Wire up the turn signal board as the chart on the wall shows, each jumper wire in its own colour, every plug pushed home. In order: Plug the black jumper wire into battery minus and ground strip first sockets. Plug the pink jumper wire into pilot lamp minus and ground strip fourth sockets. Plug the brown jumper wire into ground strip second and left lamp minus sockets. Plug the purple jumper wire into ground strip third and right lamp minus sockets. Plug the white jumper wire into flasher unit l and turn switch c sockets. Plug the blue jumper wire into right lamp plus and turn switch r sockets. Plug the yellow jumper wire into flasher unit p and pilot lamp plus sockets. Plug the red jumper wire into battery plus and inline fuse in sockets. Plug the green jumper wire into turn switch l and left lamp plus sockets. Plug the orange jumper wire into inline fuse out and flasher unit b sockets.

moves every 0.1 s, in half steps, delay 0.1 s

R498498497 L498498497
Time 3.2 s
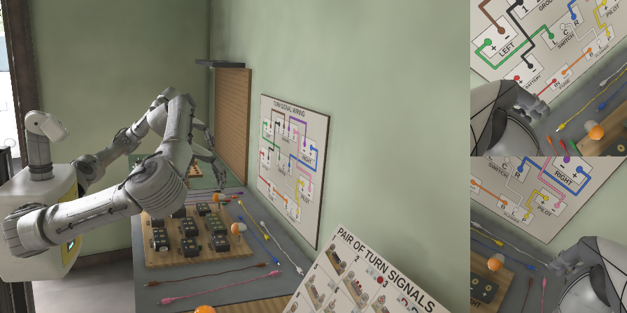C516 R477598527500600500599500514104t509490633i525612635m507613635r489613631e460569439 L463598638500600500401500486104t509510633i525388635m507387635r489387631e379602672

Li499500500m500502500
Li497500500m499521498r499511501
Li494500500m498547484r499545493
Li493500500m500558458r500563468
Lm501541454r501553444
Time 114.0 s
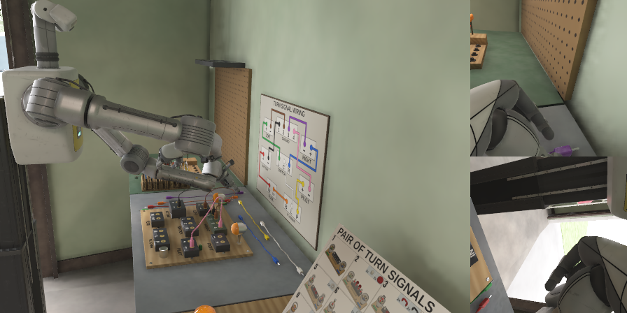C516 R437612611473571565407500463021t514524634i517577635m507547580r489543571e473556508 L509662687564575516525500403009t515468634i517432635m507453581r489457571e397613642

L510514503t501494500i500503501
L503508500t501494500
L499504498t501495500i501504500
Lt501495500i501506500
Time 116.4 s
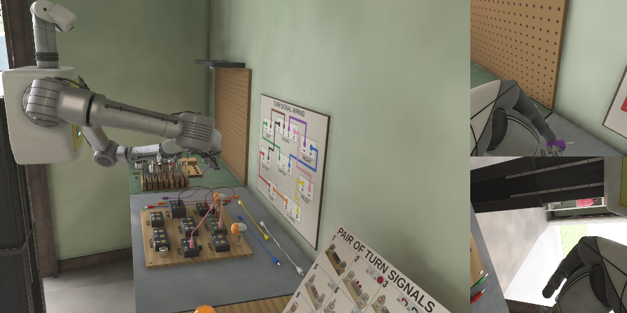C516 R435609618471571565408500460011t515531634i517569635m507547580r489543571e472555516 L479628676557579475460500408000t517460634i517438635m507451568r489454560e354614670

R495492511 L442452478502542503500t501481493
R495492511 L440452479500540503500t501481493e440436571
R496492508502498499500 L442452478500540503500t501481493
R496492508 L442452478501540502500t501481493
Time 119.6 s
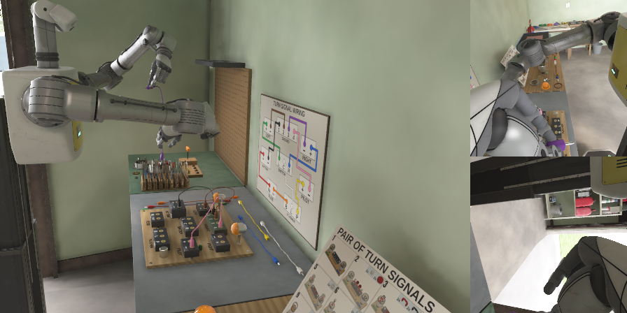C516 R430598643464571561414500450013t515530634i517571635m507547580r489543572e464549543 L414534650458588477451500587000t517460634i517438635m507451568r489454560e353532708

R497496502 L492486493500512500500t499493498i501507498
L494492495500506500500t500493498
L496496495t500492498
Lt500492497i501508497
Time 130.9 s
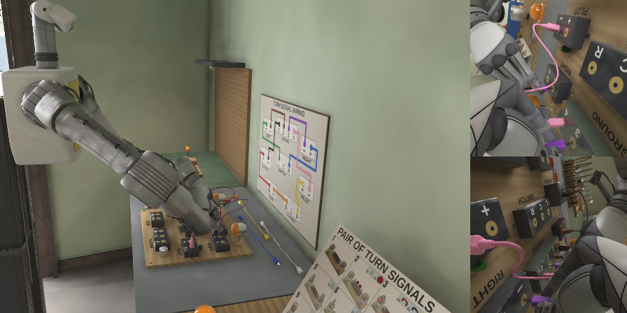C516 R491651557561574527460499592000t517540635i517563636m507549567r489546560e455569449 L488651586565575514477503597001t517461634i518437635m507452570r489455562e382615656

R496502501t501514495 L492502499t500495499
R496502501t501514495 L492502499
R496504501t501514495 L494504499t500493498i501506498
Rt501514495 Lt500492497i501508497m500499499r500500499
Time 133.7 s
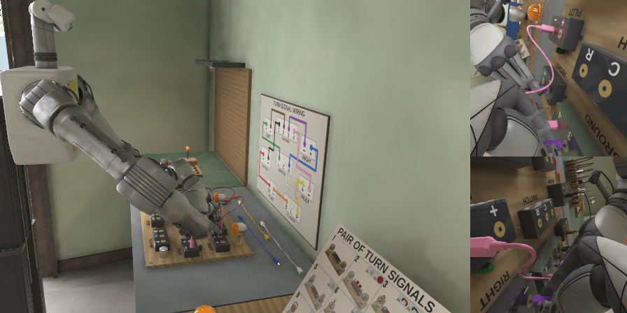C516 R490653557562574528460499592000t517541634i518562635m507549568r489546560e453573449 L487653586566574513477503597000t517459633i518438635m507451569r489454561e381616655

R503524500t504533484 L504524505t503470486
R504514502t504533484 L504524505t503470486
Rt504533484 Lt503470486
R501506502t504533484 Lt503470486
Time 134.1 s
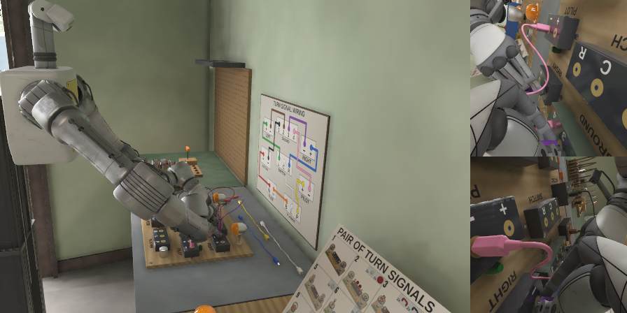C516 R491656557561574528460499592000t517541634i518562635m507549567r489546560e451575449 L488656586566574513477503597000t517459633i518438635m507452568r489453560e380616654

Rt504533484 Lt503470486i505530485
Rt504533484 Lt503470486
Rt504533484 Lt503470486
Rt504533484 Lt503470486
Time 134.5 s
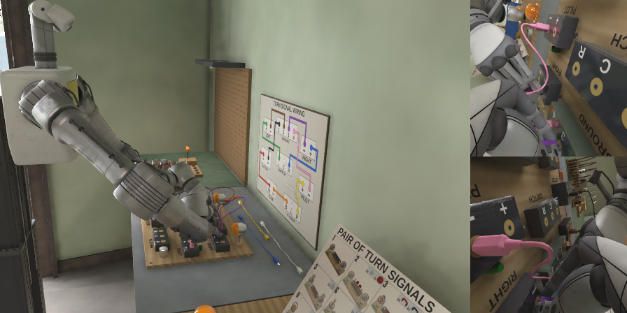C516 R491656557561574528460499592000t517541634i518562635m507549567r489546560e451575449 L488656586566574513477503597000t517459633i518438635m507452568r489453560e380616654

Rt504533484 Lt503470486
Rt504533484 Lt503470486
Rt504533484 Lt503470486
Rt504533484 Lt503470486
Rt504533484 Lt503470486
Rt504533484 Lt503470486
Rt504533484 Lt503470486
Rt504533484 Lt503470486
Rt504533484 Lt503470486
Rt504533484 Lt504470486
Rt504533484 Lt504470486
Rt504533484 Lt504470486
Rt504533484 Lt504470486
Rt504533484 Lt504470486
R501506502t504532485i506468484 Lt502478491i503522490
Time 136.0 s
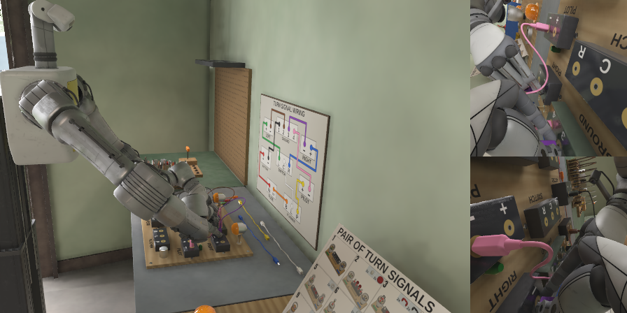C516 R491656557561574528460499592000t517541634i518562635m507549567r489546560e452575449 L488656586566574513477503597000t517459633i518438635m507452568r489453560e380616654

R501502502t502521491i504478490m500499503r500499503 L500504503t501493498i501507498
R501500502t500502498i501496498m500497506r500497507 L497506502t500501500i498500500
Rt498490500i499508500m500500508r500497508 Li493497500
R501498502t498489500i499510500m500500506r500498507 L501504504t500499499
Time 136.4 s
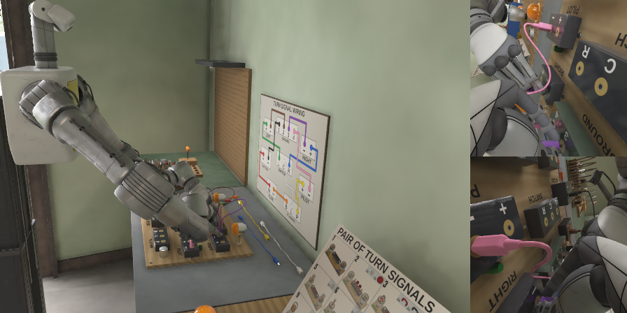C516 R491656557561574528460499592000t517539634i517563635m507547572r489544565e452575450 L488655586566574513477503597001t516462634i520438635m507452568r489453560e380616655

R500490500t498488500i499510500m500500503r500500505 L500494503i499498500
R497480500t499495500i499505500m499500502 L498482501t500502499i499496500e504498499
R496472501t500499500i500501500m499500502 L499472498t499508500i498491500m500501504r500502504
R495468504500500500500t500502500i500499500m500500502 L499468498t499509500m500502507r500501505
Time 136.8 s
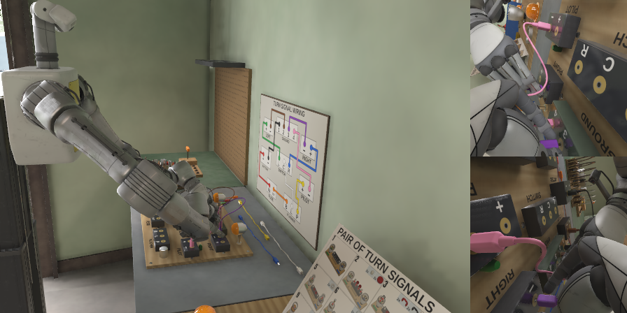C516 R491654557561574527460499592016t515528634i516573635m507547577r489543571e454571449 L488654586566574513477503597004t516463633i518434635m507452568r489453560e381616655

R495470504m500500502 L498470501t499506501i499496501m500502508r500501506
R497476502m500500502 L498476501m500500504r500501506
Rm500500502 L498486501m500500502r500501505
Lm500500502r500502504
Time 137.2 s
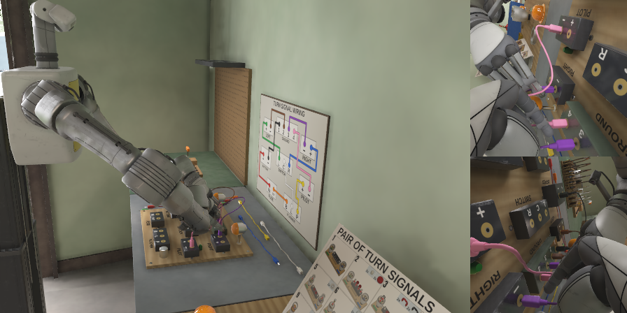C516 R491648557561574527460499592014t515530634i517572635m507547579r489543571e456566449 L488648586566574513477503597014t515471634i517428636m507453576r489455568e382615656

hold
L497500500m499500502
Lm499500502
hold
Lm500499502
L497500500
hold
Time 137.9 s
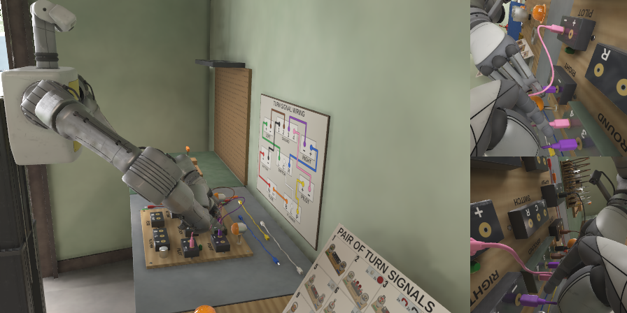C516 R491648557561574527460499592014t515530634i517572635m507547580r489543571e456566449 L488648586566574513477503597014t515471634i517428636m507454579r489457571e382615656

hold
Rt500499500i500501500 Li499501500
R498500504t500502500i499497500 L498498501t501496500i500505500
R499502506t501503500i500496500 Lt501495500i500506500
L500500503t501495500i501507500
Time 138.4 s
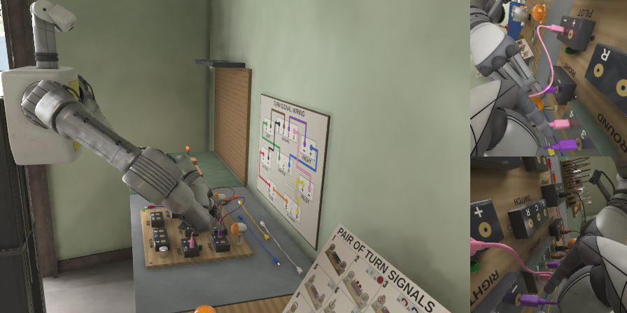C516 R491649558561574528460499592012t515531634i516571635m507547580r489543571e456566450 L488648585566574513477503597009t516468634i517432636m507453580r489457571e382615656

Rt500503500i500496500 Lt501496500i501507500
Ri500496500 Lt501496500i501507500
Rt500502500i500496500 L497498500t500496500i500507500
Rt500503500i500495500 Lt500496500i500507499
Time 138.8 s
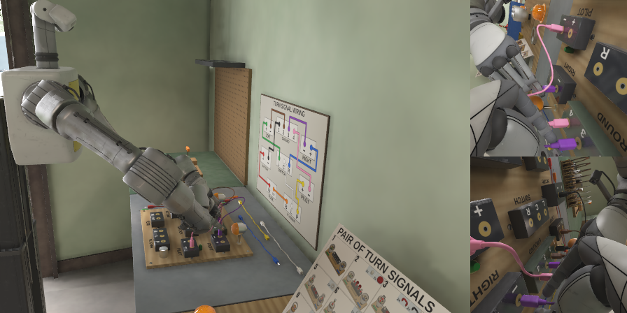C516 R491649558561574527460499592006t516534634i517566635m507547580r489543571e456567450 L488649586566574513477503597000t516463634i518440636m507453580r489457571e382615656

Ri500496500 Lt501496500i500503499
Rt500503500i500495500 Lt500496499i501507498
Rt500503500i500495500 Lt501485495i503517494m500500498r500499498
Ri501495500 Lt502475489i505527487m500500496r500500497
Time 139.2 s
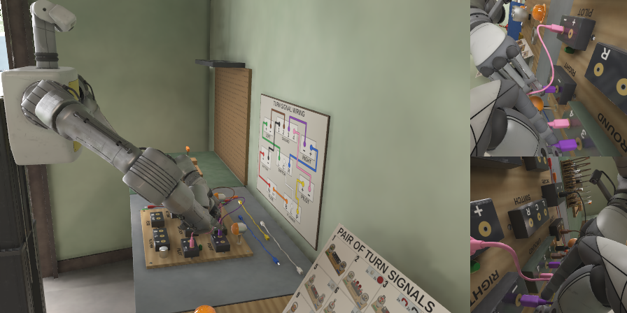C516 R491649558561574527460499592000t516537634i517561636m507547580r489543571e456567450 L488649585566574513477503597000t517461634i518443636m507453580r489457570e382615656

Rt501503501i501494500 Lt503470487i506532484r500500497
Rt500503501i500500499 Lt503474489i506528486m500500497r500500497
Rt500505499i501493498 Lt501482494i503520492m500500497r500500497
Rt502518493i504479492m500500497r500500498 Lt501485495i503517494m500500497r500500497
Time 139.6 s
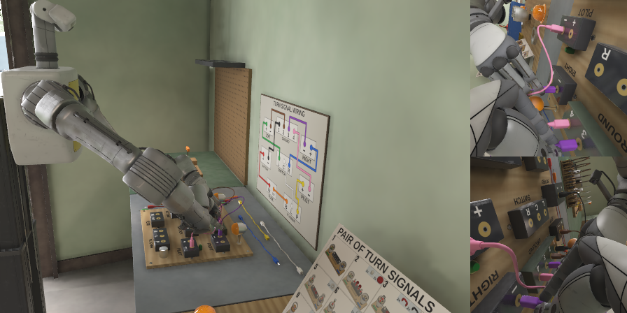C516 R491649558561574527460499592000t517539635i518559636m507547580r489543571e456566450 L488648585566574513477503597000t517460634i518444636m507453575r489456566e382615656

Rt503529486i506468485r500500497 Lt501483494i503519492m500500497r500499497
Rt504533484i507465481m500500496r500500497 Lt502479492i503523490m500500497r500499497
Rt504533484m500500497r500500497 Lt503472490i503526487m500500497r500499497
R500504503t503530487i506470484m500500497r500500497 L498506504t504468487i504529485m500500497
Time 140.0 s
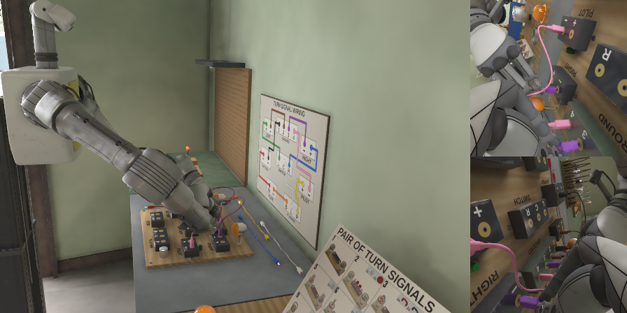C516 R491648558561574528460499592000t517540634i518555635m507547576r489543568e456567450 L488648585566574513477503597000t516462635i519446635m507453571r489455562e382615656

R501508502t504533484i507467481m500500497r500500497 L500510503t504465485i506531483m500499497r500499498
R506514501t503527487i506472484m500500497r500501497 L500516503t505463483i507534480
R507520502t503529486i506471483m500500497r500501497 L502522503t505463483r500498499
R507524502t503529486i506470483m500500497r500501497 L502528503t505463483
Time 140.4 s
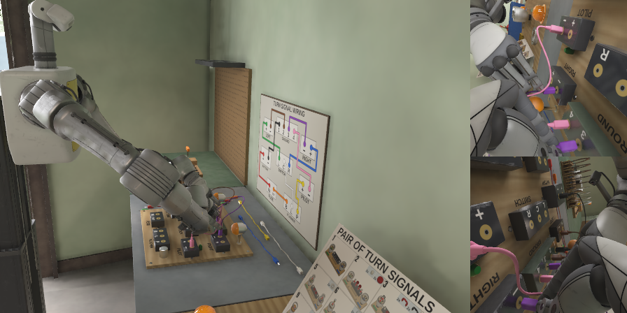C516 R490649558562574528460498592000t517543633i519552634m507547572r489544564e455568450 L488649585566574513477503597000t516462635i518446635m507452568r489454561e382615655

R508530501t502525489i505474487m500500497 L504532505t505463483
R508534501t502520492i504479490m500501498r500501498 L504536505t505462483
R508538501t501516494i503483492m500501500r500501500 L505532506t505463483
Rt501512497i502488495m500500502r500500501 L503532508t505463482
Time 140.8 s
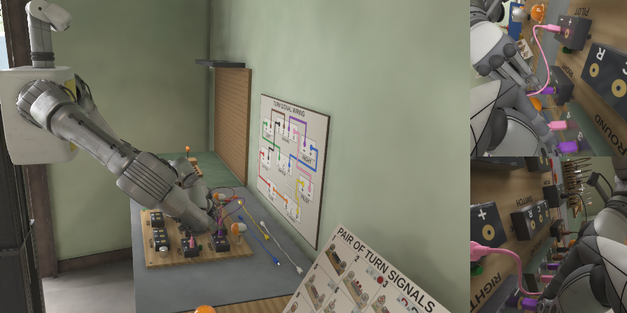C516 R489650558562573528460499592000t517542633i519551634m507548569r489545561e454570450 L488650585567573513477503597000t516462635i518446635m507452568r489453560e382615654

Rt501508499i501494498m500500503r500500503 Lt505463482
Rt501508499m500499504r500499504 Lt505463482
Rm500500504 Lt505463483
R514528505t500507498r500499503 L503530508t505464484i507534481
